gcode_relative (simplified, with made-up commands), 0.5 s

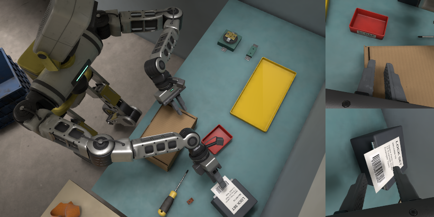R 727 -103 95, 73 -29 -62, 58 -22 79, 44. L 490 79 129, 64 -21 -74, -31 -95 0, 16. Base. Camera 649 -316 1099, -21 35 -91, 89 46 -3

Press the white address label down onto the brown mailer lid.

T1 G91 G1 X12.4 Y-5.2 Z-1.9
